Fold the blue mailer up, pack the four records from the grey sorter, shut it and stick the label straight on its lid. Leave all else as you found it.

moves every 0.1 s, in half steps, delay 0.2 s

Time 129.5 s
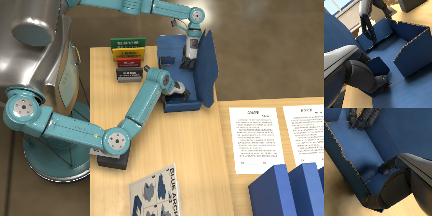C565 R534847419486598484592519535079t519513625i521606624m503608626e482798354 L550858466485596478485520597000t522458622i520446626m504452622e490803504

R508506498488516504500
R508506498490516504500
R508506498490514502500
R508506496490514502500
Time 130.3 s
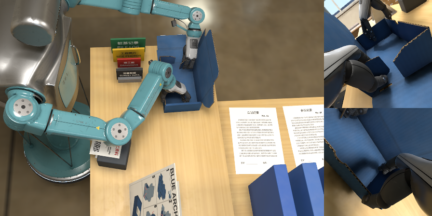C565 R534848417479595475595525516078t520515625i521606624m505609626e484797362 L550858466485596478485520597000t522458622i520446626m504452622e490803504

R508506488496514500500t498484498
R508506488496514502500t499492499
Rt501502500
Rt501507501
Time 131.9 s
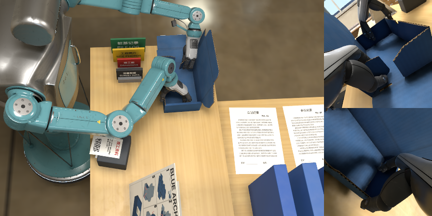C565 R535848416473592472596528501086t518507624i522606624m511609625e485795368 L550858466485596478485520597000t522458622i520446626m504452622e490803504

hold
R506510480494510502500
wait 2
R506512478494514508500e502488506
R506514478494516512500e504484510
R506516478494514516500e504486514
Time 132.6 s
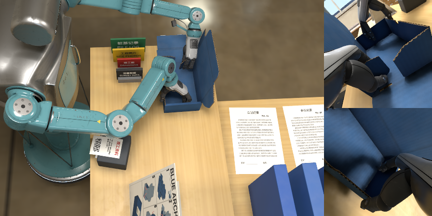C565 R534848416473592471596528501086t518507624i522606624m512610625e485795368 L550858466485596478485520597000t522458622i520446626m504452622e490803504

R506518476494512516500e504490514
R506518476496512516500e502490514
R504518476496512516500e504490516
R504518476494512514500
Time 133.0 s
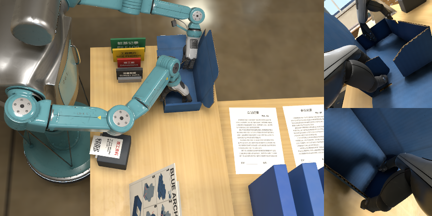C565 R534848416466590472593536499087t518506624i523606624m512610624e486792370 L550858466485596478485520597000t522458622i520446626m504452622e490803503

Rt500499501
hold
Rt501502501
Rt500501500
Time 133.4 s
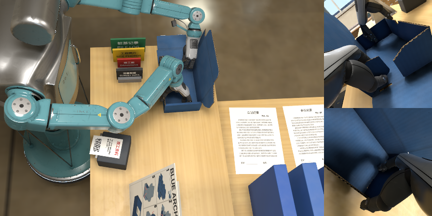C565 R534848416461588473592540498088t518505625i523606624m512611624e486790372 L550858466485596478485520597000t522458622i520446626m504452622e490803503

R504512476494510500500
R502506476498508494500t500499499e503494472
R504498476500508494500e505486468
R512490478502508504500t500500499
R520486482502506514500t500501500
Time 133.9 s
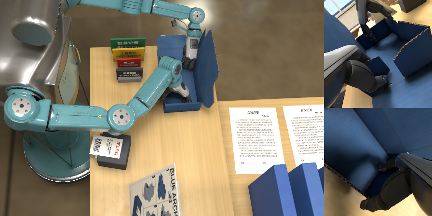C565 R534848416464590474593537500088t518506625i523606624m513611624e486790369 L550858466485596478485520597000t522458622i520446626m504452622e490803503

R524484482502502524500
R524486482503498526500e505470536
R526490479502492522500e503468540
R524492480500486514500e501478532
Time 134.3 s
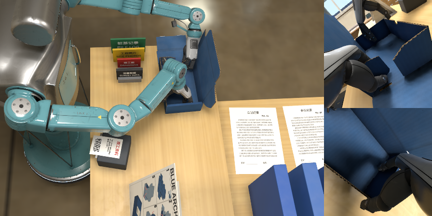C565 R536846415456587478589546504088t518506624i523606624m512613624e487787370 L551858465485596478485520597000t522458622i520445626m504452622e490803503

R520496480498482504500
R514500484496486498500
R512500488496494496500
hold
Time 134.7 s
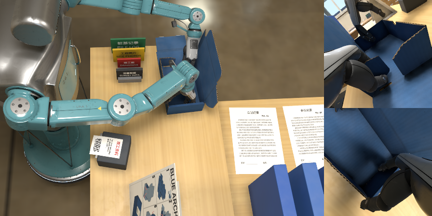C565 R538844412449582474581556517088t518506624i522606624m511613625e487783376 L551858465485596478485520597000t522457622i520445626m504451622e490803503

hold
hold
R506500496
R504500500
R504500504
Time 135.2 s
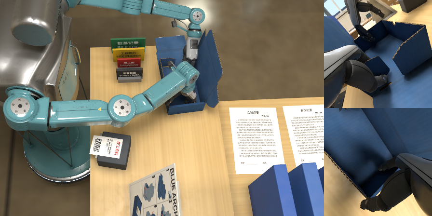C565 R539844412451582472581555520088t518506624i521606624m510613625e487783375 L551858465485596477485520597000t522457622i520445626m504451622e490803503

R504500506
R504500508
R504502510
hold
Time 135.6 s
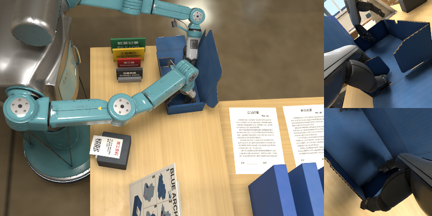C565 R538844413451582472581555519088t518506624i521606624m507612625e487783376 L551858465485596478485520597000t522458622i520445626m504451622e490803503

hold
hold
R506494502498488496500t497513500i500497501m500494500
R508486502496474490500t497514500i500492501m500488500
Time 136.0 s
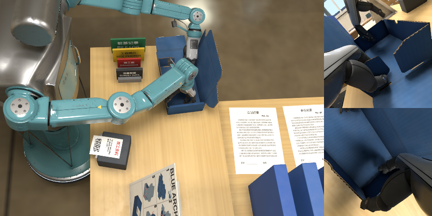C565 R538844414451582472582555518086t518506624i521606624m504610625e487783378 L551858465485596478485520597000t522458622i520445626m504451622e490803503

R508484502498468484500t497513500i500489501m500486500
R508488500500466482500t499509500i500487500m500488500
R510494496500462486500i500489500m500488500
R512500494496460488500i500489500m500488500
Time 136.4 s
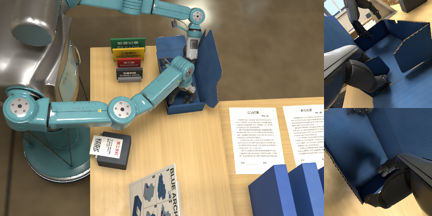C565 R539841414464586463582548532061t515520625i521596626m504597625e488782373 L551858465485596478485520597000t522458622i520445626m504451622e490802503

R514504494494458488500i500488500m500488500
R514504494494456488500i500488500m500488500e501494472
R516504494496454488500i500488500m500488500
R516504494496454486500t500498500i500493500
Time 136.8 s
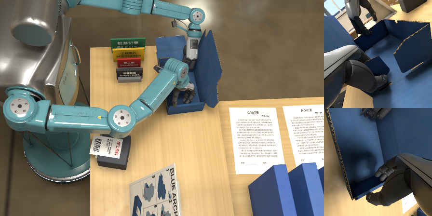C565 R542840412486587453573541554043t515524625i521581625m504582626e488782366 L551858465485596478485520597000t522458622i520445626m504451622e490803503

R516508492496456486500t500504499i500499499m499499499
R518512490496456484500t501507498i500500499m499501499
R520516492500458484500
R518520494502458484500
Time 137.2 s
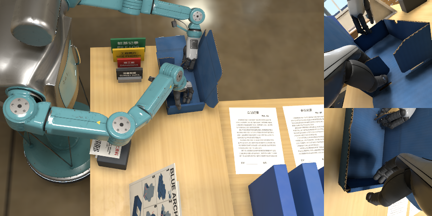C565 R545841411511586450555537575034t515525624i521573625m505576625e488782359 L551858465485596478485520597000t522457622i520445626m504451622e490803503

R516520496504458484500
R514518498506460482500t500502500i500498500m500498500
R514518500508464482500t499494502i500500501
R514518500510470484500i500497501m500496501e487510464
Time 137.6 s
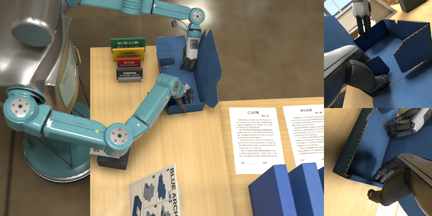C565 R549844410536584459534529589029t516530623i521573625m504577625e486785351 L551858465485596478485520597000t522458622i520445626m504451622e490803503

R512518500510472484500m500496500
R512518500512474484500m500495500
R512518502512474484500t500499500m500496500
R514518502512474486500
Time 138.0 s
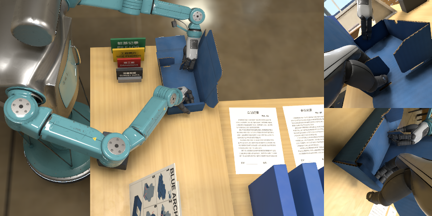C565 R552847410554580475516520597031t515525625i521570626m504573625e484788344 L551858465485596478485520597000t522458622i520445626m504451622e490803503

R512520502512474486500
R512518502514474486500
R512518502514474488500
R512518502514476488500
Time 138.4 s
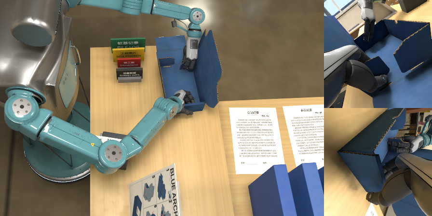C565 R554850411566575493499510599030t515524625i521570626m504569626e481791339 L551858465485596478485520597000t522458622i520445626m504451622e490803503

R512518502516484488500
R512520502516492490500
R510522502510498496500
R506522502
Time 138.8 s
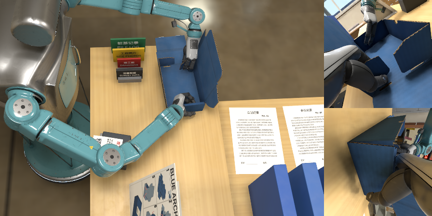C565 R556853412572568511485500599030t515524625i521570626m504569626e479795337 L551858465485596478485520597000t522458622i520445626m504451622e490803503

R504522502
R502526502
R502528500
R502530500
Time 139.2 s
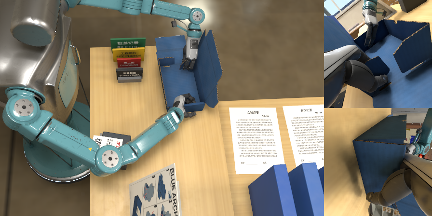C565 R557855413573568513485496599030t515524625i521570626m504569626e477800338 L551858465485596478485520597000t522458622i520445626m504451622e490803503

R504530498
R504528498
hold
hold
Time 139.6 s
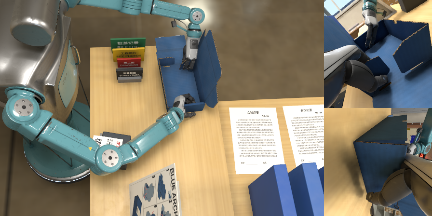C565 R557856413571569513486496599030t515524625i521570626m504569626e477800339 L550858465485596478485520597000t522458622i520445626m504451622e490803503

Rt500506500i500494500m500495500 L494528504502500504500t497495499i500507498m500501501
L498518500500500500500t499500500i500501500m500501500
Ri500494500m500494500 L498512500502500496500t500501500i500499500m500499500
Rt500505500i500494500m500494500 L498504500504500492500t500502500i500499500m500498500
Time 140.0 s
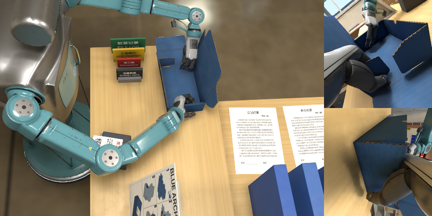C565 R557856413571569513486496599025t515527625i521567626m504567626e477800339 L550858465486597478485520597000t522458622i520445627m504452622e490803504

R502520498t500505500i500494500m500494500 L496494502504500488500t500503500i500498499m500497500
R500514500498500496500t500505500i500494500m500494500 L492480506502502484500t500504500i500498499m500497500
R500510500t500505500i500494500m500494500 L490456508504502480500t497512501i500487499m500488501
R500506500i500494500m500494500 L488434508504500476500t495518502i500485499m500484502
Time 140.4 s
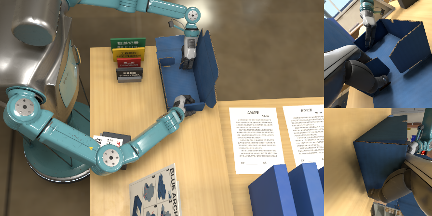C565 R557856413571570513486496599012t515533625i521559626m504560626e477800339 L550857466494598480486519597000t522460622i520443626m504449622e485807510

R500504500t500500499i500493499m500496499 L486418508503498472500t494522502i501483500m500480503
R500504500t501509497i500494498m500497498 L484414512503494472500t496522501i501484500m500482502e465484565
R500504500500502496500t502523491i499487494m500493496e502492498 L482428524502474488500t497521500i501484500m500481501
R500504500500504498500t504536483i498481489m501490494 L483446538500452506500t498520500i501483500m500479501
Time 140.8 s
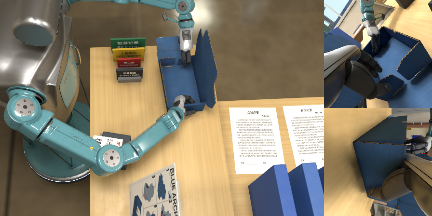C565 R557855413571569512486497599007t515533625i521554626m504555626e477799338 L548842468513598483489518598036t518480624i520426626m504430625e478809522

R500504502498508498500t504537482i498478489m501489494 L485464546496440518500t499517500i500483500m500479500
R498504502498510498500i498478489m501488494 L487474548494436524500t500512500
R498504502500510498500 L487480548493434526500t500504499i500494499
R500504502500512498500e500500502 L487482548493434526500t500501500
